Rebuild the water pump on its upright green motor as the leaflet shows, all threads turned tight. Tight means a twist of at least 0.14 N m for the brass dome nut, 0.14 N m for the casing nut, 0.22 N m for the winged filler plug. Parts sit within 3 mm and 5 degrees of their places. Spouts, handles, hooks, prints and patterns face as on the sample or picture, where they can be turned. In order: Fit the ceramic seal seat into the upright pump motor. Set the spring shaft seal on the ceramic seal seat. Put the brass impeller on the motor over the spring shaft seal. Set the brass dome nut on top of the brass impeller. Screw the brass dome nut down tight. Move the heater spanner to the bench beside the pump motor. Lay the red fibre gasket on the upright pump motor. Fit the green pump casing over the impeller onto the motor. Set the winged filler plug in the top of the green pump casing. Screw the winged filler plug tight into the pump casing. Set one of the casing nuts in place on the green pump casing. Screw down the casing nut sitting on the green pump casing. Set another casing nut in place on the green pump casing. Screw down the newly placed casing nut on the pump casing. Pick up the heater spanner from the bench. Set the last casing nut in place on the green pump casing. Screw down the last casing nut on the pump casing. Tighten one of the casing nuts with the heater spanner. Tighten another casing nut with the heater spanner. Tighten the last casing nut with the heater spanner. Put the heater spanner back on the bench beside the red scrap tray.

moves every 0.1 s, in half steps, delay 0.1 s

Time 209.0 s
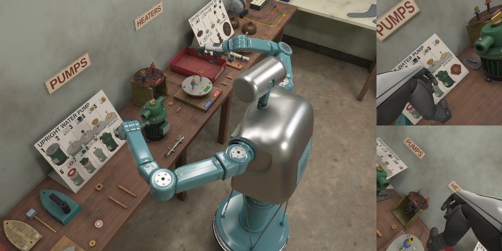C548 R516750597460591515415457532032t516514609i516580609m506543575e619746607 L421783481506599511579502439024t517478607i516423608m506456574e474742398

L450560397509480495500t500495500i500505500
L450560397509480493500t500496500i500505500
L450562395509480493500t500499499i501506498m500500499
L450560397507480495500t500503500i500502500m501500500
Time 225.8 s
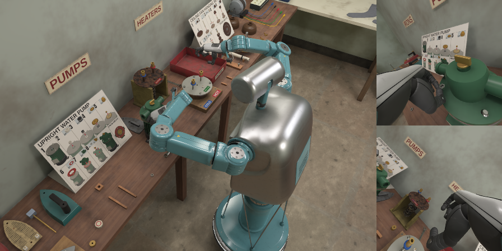C548 R515750597460591515415458531032t516514609i516580609m506543575e618746607 L454791523478593529587505549000t518453605i518439607m506456574e470738453

L445502452t499514499e487498441
L483506457t501503497e492496460
L545506499t502499498e502500512
L592500542t502496502e514502563
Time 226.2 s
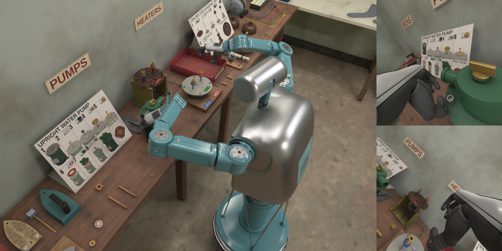C548 R516750597460591515415458532032t516514609i516580609m506543575e619746607 L447791517477592531588506547010t515472604i518439608m506456574e468738444

L566498553t502495502
L504500535t501496502
L438502492
L406502458
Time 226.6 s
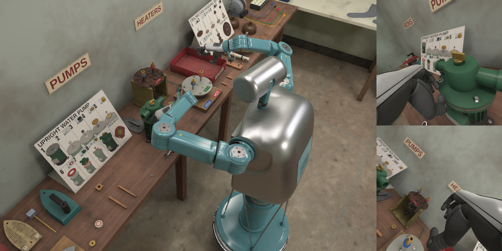C548 R516750597460591515415457532032t516514609i516580609m506543575e619746607 L458790525476592532588507547006t517468606i518439608m506456574e470738454

L421502449i499494503e485496433
L480506464t503497499
L556500505t501499500
L594496544
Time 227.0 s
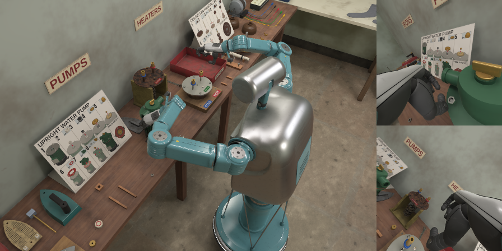C548 R516750597460591515415458532032t516514609i516580609m506543575e619746607 L447791517477592532588506547005t517468606i518439608m506456574e468738443

L564500553e517500568
L504502535e511496534
L440500492e494496477
L404502458e482500434
